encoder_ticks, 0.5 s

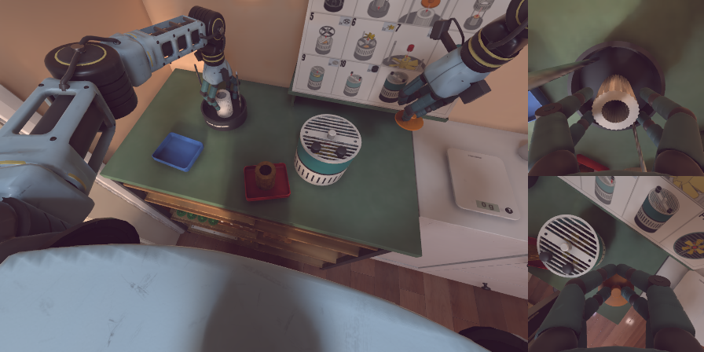R joints 106 53 -95 101 -83 81 -75, 523 -195 1070, 21 14 -97, 56 -83 0, 0, tips 19 -6 130, 19 7 130, -19 15 131, -19 -14 131. L joints 84 30 -96 45 -88 80 -14, 619 297 897, -1 0 -100, 87 -49 -1, 60, tips 19 38 131, 19 -38 131, -19 -37 131, -19 37 131. Torso joints 712. Base. Head 15 62. Camera 117 17 1393, 45 12 -88, 26 -97 0
3258,2646,961,3203,1105,2969,1196,0,19,-6,130,19,7,130,-19,15,131,-19,-14,131,3003,2387,958,2560,1051,2960,1892,60,19,38,131,19,-38,131,-19,-37,131,-19,37,131,712,0,0,2048,2220,2753

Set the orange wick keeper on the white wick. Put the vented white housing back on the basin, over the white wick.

3259,2647,962,3204,1105,2969,1196,0,19,-4,130,19,3,129,-19,10,130,-19,-11,130,3036,2405,963,2592,1053,2993,1904,67,18,41,131,19,-42,131,-19,-41,131,-19,42,131,712,0,0,2048,2220,2752
